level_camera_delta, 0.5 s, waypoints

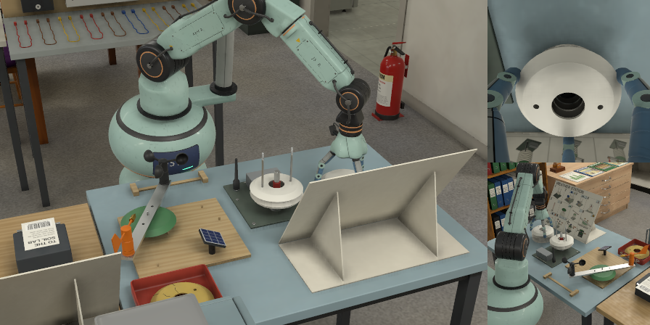R 274 923 1528, 0 100 -1, 99 0 -15, 132, tips 0 -75 148, 64 37 148, -64 37 148. Base. Camera 979, 0 49 87, 100 0 0

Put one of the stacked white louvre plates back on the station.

R467417501500500500484t500505501i493497501m507497501 B500500500
